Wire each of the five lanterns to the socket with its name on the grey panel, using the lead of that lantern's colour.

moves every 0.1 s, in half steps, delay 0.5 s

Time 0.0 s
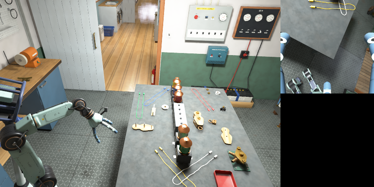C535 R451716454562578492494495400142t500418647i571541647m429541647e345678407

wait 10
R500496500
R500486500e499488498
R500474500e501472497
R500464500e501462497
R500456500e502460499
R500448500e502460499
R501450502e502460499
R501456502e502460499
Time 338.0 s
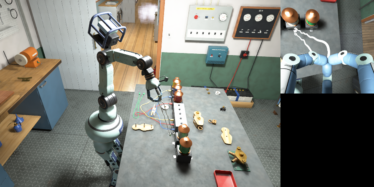C535 R530676486537586465441493420002t500492634i509506634m492504634e440637558

R504498531502492499500
R504498516502496499500
hold
hold
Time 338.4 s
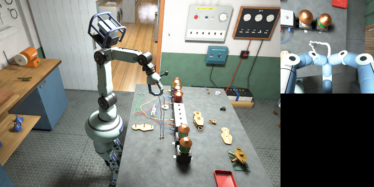C535 R533675500540587470450493414002t500492634i509506634m492504634e435637561

hold
hold
hold
hold
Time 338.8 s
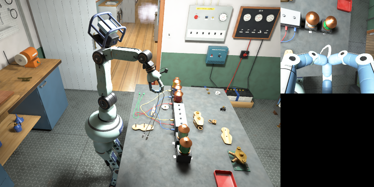C535 R534674506542586472455493411002t500492634i509506634m492504634e432637561

hold
hold
hold
hold
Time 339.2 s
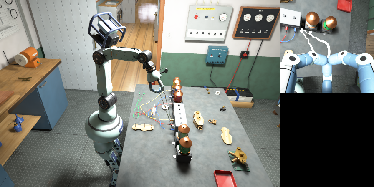C535 R534674506542586472455493411002t500492634i509506634m492504634e432637561

hold
hold
hold
hold
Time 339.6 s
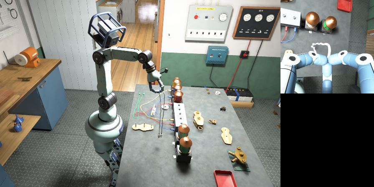C535 R534674506542586472455493411002t500492634i509506634m492504634e432637561

hold
hold
hold
hold
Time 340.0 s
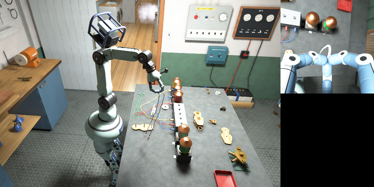C535 R534674506542587472455493411002t500492634i509506634m492504634e432637561

hold
hold
hold
hold
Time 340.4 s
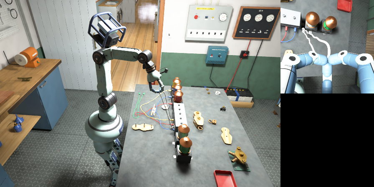C535 R534674506542586472455493411002t500492634i509506634m492504634e432637561

hold
hold
hold
hold
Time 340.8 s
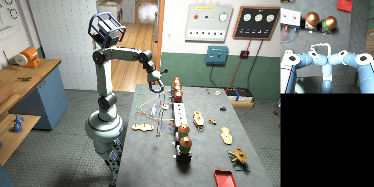C535 R534674506542586472455493411002t500492634i509506634m492504634e432637561

hold
hold
hold
hold
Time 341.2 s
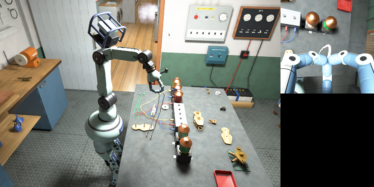C535 R534674506542587472455493411002t500492634i509506634m492504634e432637561

hold
hold
hold
hold
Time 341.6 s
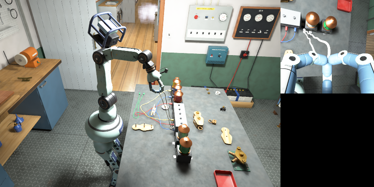C535 R534674506542586472455493411002t500492634i509506634m492504634e432637561

hold
hold
hold
hold
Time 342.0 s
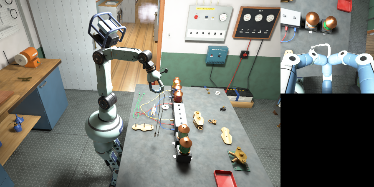C535 R534674506542586472455493411002t500492634i509506634m492504634e432637561

hold
hold
hold
hold
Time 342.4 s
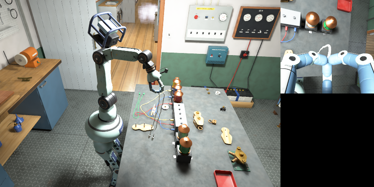C535 R534674506542587472455493411002t500492634i509506634m492504634e432637561

R500514500
R501528502501500502500
R500544500503500505500
R497560495504502507500
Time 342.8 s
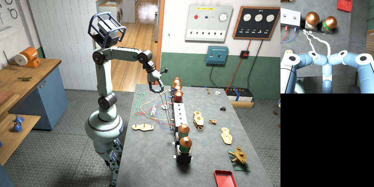C535 R534674506542586472455493411002t500492634i509506634m492504634e432637561

R491576482504506509500
R482588469508510512500
R472592452509516513500
R463588438509520513500
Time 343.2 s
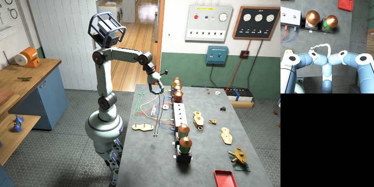C535 R534679506541587473455493411002t500492634i509506634m492504634e432637561

R459586431505522511500
R457584432503522505500
R456586430501522502500
R456584430498522501500
